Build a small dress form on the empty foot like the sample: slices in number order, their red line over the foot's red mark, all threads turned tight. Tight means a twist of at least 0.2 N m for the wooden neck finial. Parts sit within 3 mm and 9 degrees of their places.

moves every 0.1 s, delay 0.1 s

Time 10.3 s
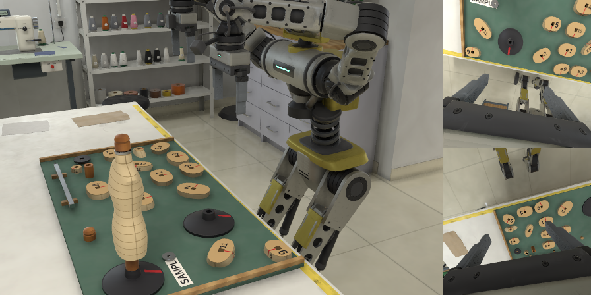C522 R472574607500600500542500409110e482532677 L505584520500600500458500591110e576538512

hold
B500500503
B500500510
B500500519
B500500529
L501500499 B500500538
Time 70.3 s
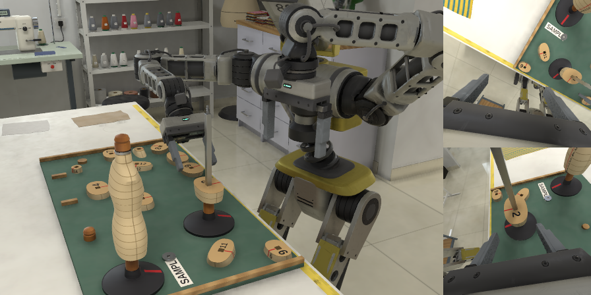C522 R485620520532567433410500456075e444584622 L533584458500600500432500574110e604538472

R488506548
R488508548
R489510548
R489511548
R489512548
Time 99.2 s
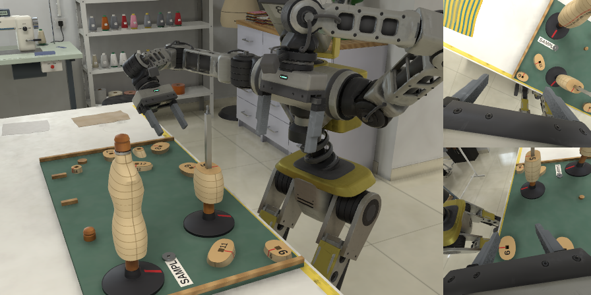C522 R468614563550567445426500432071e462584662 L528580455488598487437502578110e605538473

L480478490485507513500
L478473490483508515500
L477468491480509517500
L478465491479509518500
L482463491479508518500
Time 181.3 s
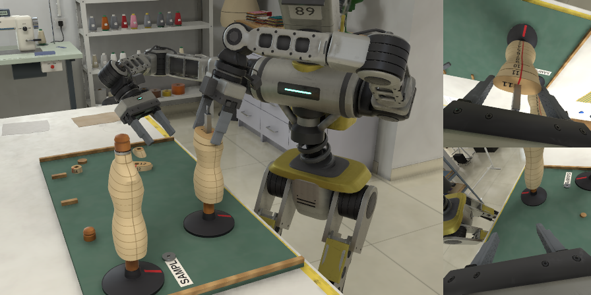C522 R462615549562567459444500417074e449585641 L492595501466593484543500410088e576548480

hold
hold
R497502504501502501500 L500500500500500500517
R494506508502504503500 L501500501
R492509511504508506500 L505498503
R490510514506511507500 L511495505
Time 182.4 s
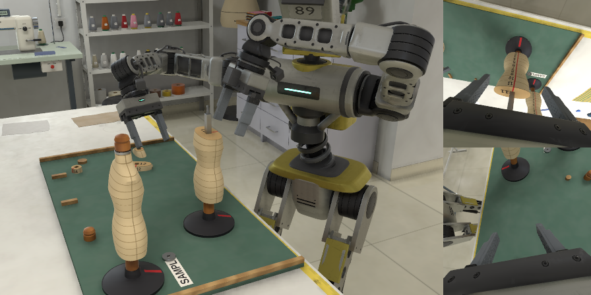C522 R454623559535583456422500437074e456586650 L506591506464592484539499408105e586544478

R490511514510513506506 L541507492499516506500
R489511514510513506500 L539511487498517507500
R489510514510514505508 L538513485499517507500
R490510515511514504500 L537515485500518507500
R489511515511514504510 L537516484500518507500
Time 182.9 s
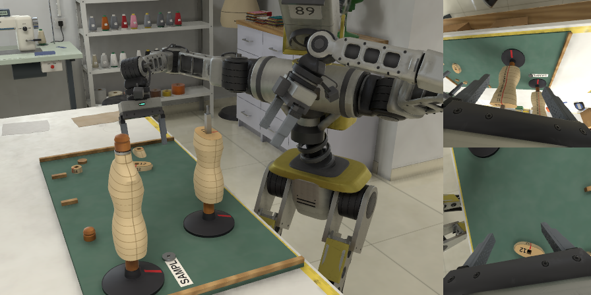C522 R448628567515593467408500460093e459586654 L528595500449586495510500400105e616557470

R489511514511513504500 L537517484500517507500
R490511515512513503506 L537518485500517507500
R490510514512514503500 L537518487501517507500
R489510515511514502500 L538518489502517507500
R489510515511513501500 L539519492502518507500
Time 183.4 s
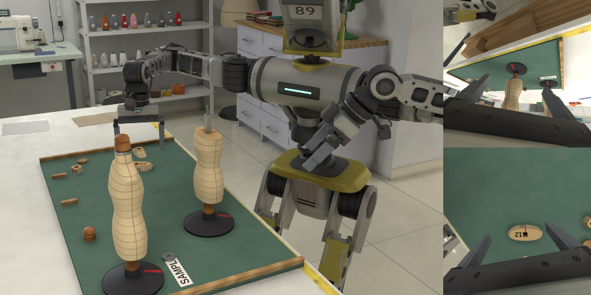C522 R442634575502599486401500485109e458584653 L549605493439578514477500403105e650578480

R491510513510512501500 L539518496502518507500
R493507509508509501500 L538517502502517506500
R496505507505506500500 L535514507503516506500
R498502503 L526510508502512505500e514505522
Re499503500 L517506506501508503500e507506513
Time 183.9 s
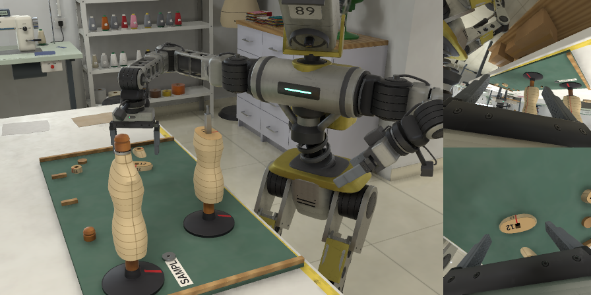C522 R438638580500600499400500503109e456584650 L569614494437568537449500414105e668584501

L508503503
R500500500
hold
R500500500501500500500
hold
L500500500
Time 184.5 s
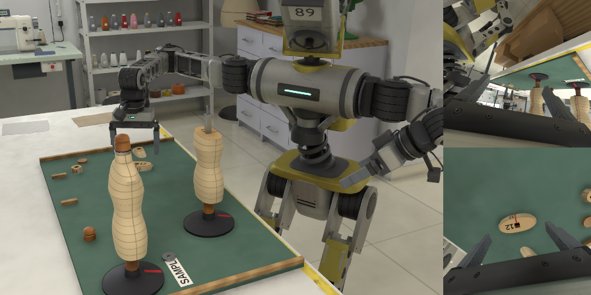C522 R438638580500600500400500503109e456584650 L572615495438567541445499417105e670586505

R500502500e501493501 Le500492500
R500508500
R500515500
R500520500
R499521500
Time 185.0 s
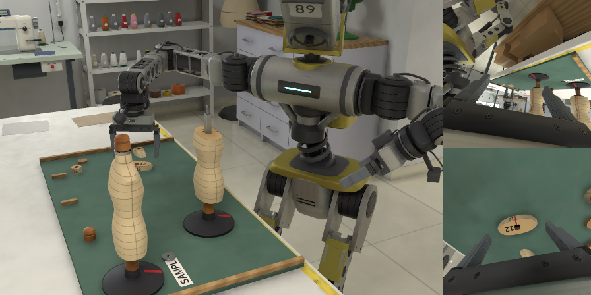C522 R438642580500600500400500503109e456582650 L572615495438567541445499417105e670584505

R500518500
R500512500
R500506500
hold
hold
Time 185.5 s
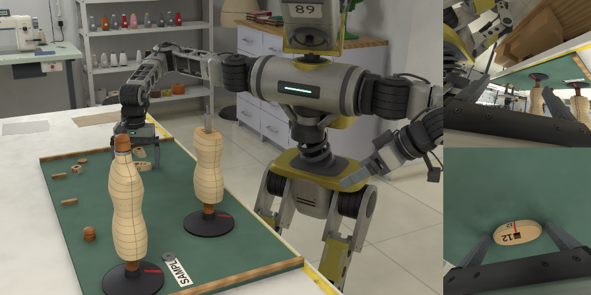C522 R438650580500600500400500503109e455582649 L572615495438567541445499416105e670584505

R500499500500500500460
R500499500500500500460
R500500500500500500460
R500500500500500500490
R501499500500500500490
R502494497500498500490
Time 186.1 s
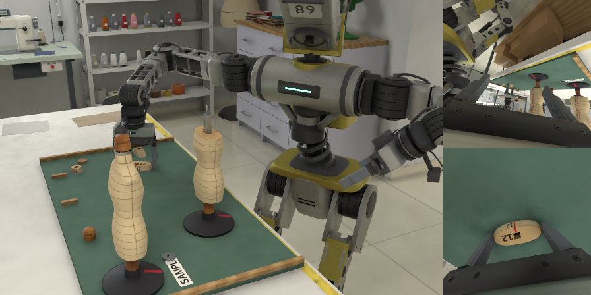C522 R438650580500600500400500503092e455582649 L572615495438567541445499417105e670584505

R503488493500495500500
R505481486500490500500
R507475481500486500500
R508472477500484500500
R509472475500482499500
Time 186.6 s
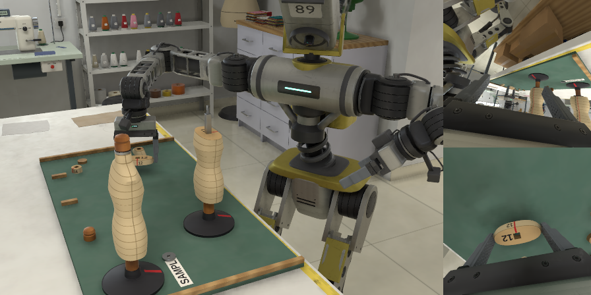C522 R440641575500600500401500489092e452583646 L572615495438567541445499417105e670584505

R509474473500482499500
R509475472500482500500
R509475471500481500500
R510476471500481500500
R510477471500482500500e488493467
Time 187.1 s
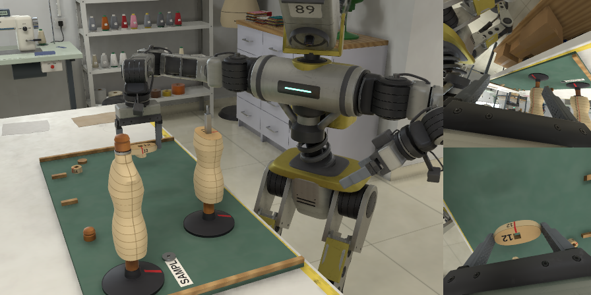C522 R445627560500600500411500455092e443583631 L572615495438567541445499417105e670584505

R511477472500482500500
R511477471500482500500
R511478471500482500500
R511478471500482500500
R512478471499481500500
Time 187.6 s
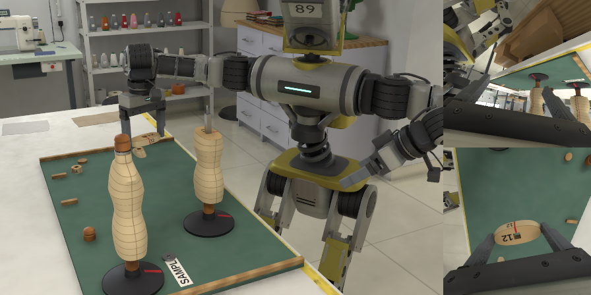C522 R452614544500600500431500427092e438579612 L572615495438567541445499417105e670584505

R512478471499481500500e499487467
R512479471500482500500e502480468
R513479471500482500500e505475470
R514478472500482500500e508471472
R515478472500482500500e510471474
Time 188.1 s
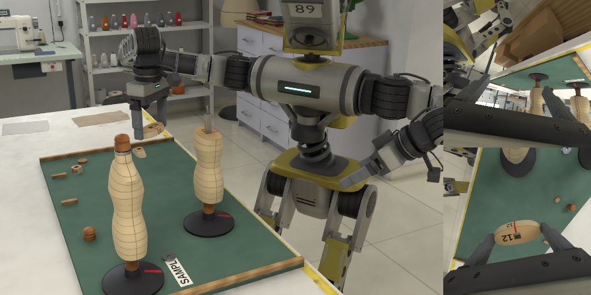C522 R459602528500600500461500408092e438570593 L572615495438567541445500416105e670584505

R515478472499482500500e512473474
R516479473499481500500e513477474
R516479474500481500500e515478474
R517479474500482500500e518477475
R519478475500482500500e520477476
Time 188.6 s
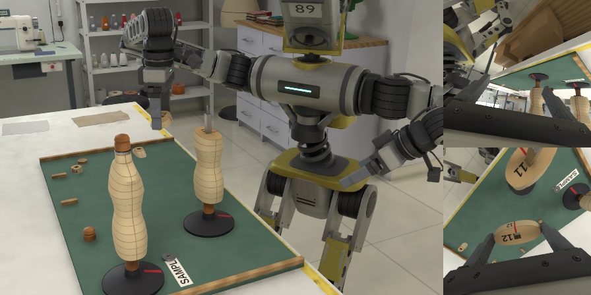C522 R467590514500600500496500400092e445556579 L572615495438567541445499417105e670584505

R521478476500482500500e520481476
R522479477500482500500e522482477
R522480480499482500500e522483480
R521481483499484500500e520487483
R517486488500488500500e516490487
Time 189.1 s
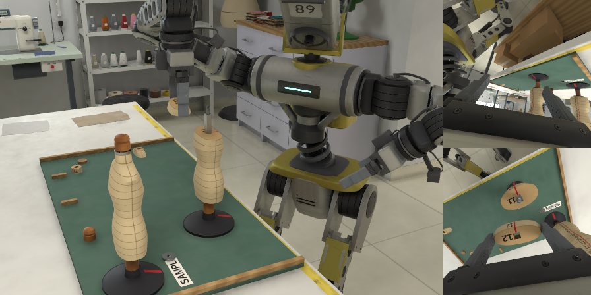C522 R478579502500600500527501404092e457545566 L572615495438567541445500417105e670584505

R511491493500492499500e511493492
R505496497500496500500e506496497
R502499499500499500500
hold
hold
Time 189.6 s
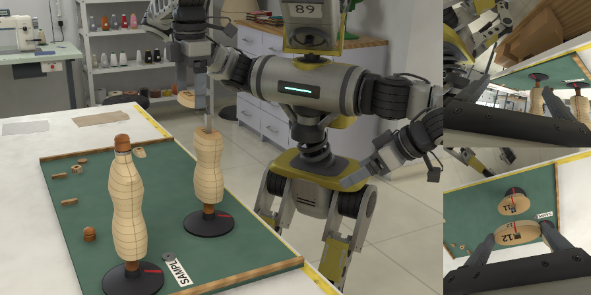C522 R485574497500600500543500410092e463541562 L572615495438567541445499417105e670584505

R507501504
R515502508
R519503509
R518505508
R512509506
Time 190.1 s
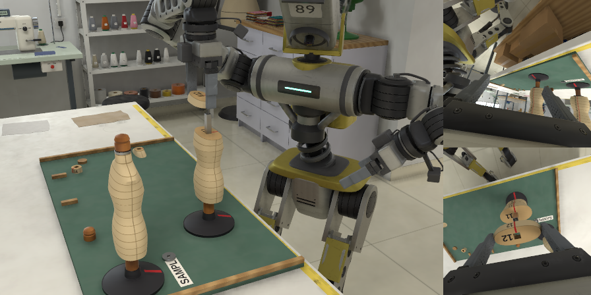C522 R491575500500600500543500410092e463541563 L572615495438567541445499417105e670584505

R506512503
R502517501
R500522500
R499527500
R500529500e493508501
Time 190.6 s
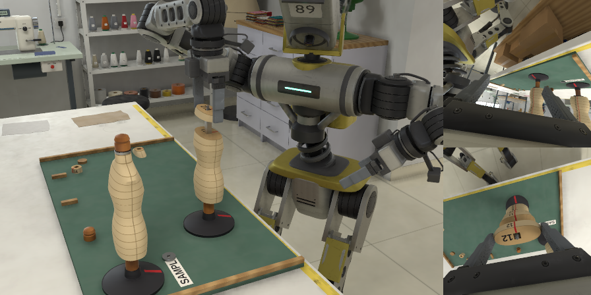C522 R493584502500600500543500410092e460544564 L572615495438567541445499417105e670584505

R500522500
R500512500
R500505500
hold
R500500500
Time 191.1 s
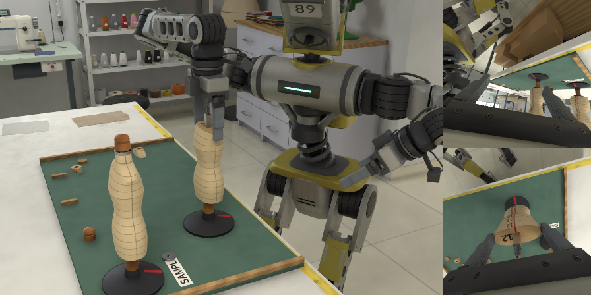C522 R493592502500600500543500410092e458547564 L572615495438567541445499417105e670584505

hold
R500500500500500500517
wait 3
R500499500
R500494500
R499487500
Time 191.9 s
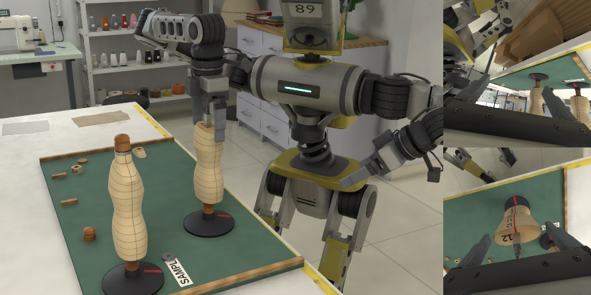C522 R493593502500600500543500410109e458547564 L572615495438567541445499417105e670584505

R497478498500501500500
R492472497500502500500
R481471496500505500500
R468475497500509500500
R457484503500513500500
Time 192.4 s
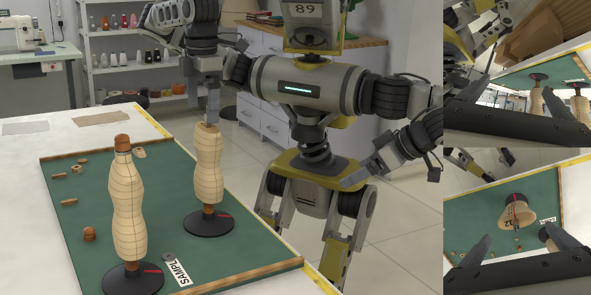C522 R489580500500600500539500408109e460543564 L572615495438567541445499417105e670584505

R452493511500515500489e488501519
R453503520500515500500e483504527
R456511527500515501491e479509533
R461518533500516501500e478512537
R465522536500516500491e480514540
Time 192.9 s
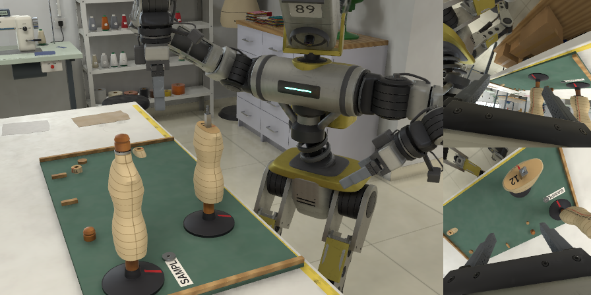C522 R464578508500600500513500401089e452545575 L572615495438567541445499417105e670584505

R469524538500516500500
R472525539500516500491
R474526540500515500500
R476527542501515500492
R479528543501516500500
